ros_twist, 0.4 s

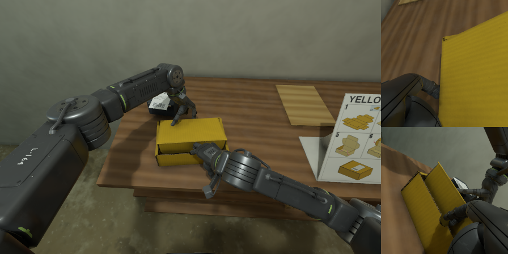R 406 -39 902, 18 4 -98, 82 55 17, 81, tips 13 -10 103, 20 89 104, 6 89 106, -8 34 55, -18 33 50. L 586 22 894, -39 21 -90, -53 74 40, 81, tips 13 16 101, 19 -89 104, 5 -90 105, -8 -34 56, -18 -33 50. Base. Head 0 50. Camera 127 -1 1420, 64 0 -77, 0 -100 0

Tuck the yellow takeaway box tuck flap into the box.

right_twist: {linear: {x: 0.000, y: 0.000, z: 0.000}, angular: {x: 0.00, y: 0.00, z: 0.00}}
right_gripper: {position: 0.081}
right_thumb: {thumb_x: 0.000, thumb_y: 0.000, thumb_z: 0.000}
right_index: {index_x: 0.000, index_y: 0.000, index_z: 0.000}
right_middle: {middle_x: -0.003, middle_y: 0.003, middle_z: -0.003}
right_ring: {ring_x: 0.000, ring_y: 0.000, ring_z: 0.000}
right_little: {little_x: 0.000, little_y: 0.000, little_z: 0.000}
left_twist: {linear: {x: 0.000, y: 0.001, z: 0.000}, angular: {x: 0.00, y: 0.00, z: 0.00}}
left_gripper: {position: 0.076}
left_thumb: {thumb_x: 0.002, thumb_y: -0.007, thumb_z: 0.000}
left_index: {index_x: 0.000, index_y: 0.000, index_z: 0.000}
left_middle: {middle_x: 0.000, middle_y: 0.000, middle_z: 0.000}
left_ring: {ring_x: 0.000, ring_y: 0.000, ring_z: 0.000}
left_little: {little_x: 0.000, little_y: 0.000, little_z: 0.000}
cmd_vel: {linear: {x: 0.000, y: 0.000}, angular: {z: 0.000}}
head: {pan: 0.00, tilt: 0.00}
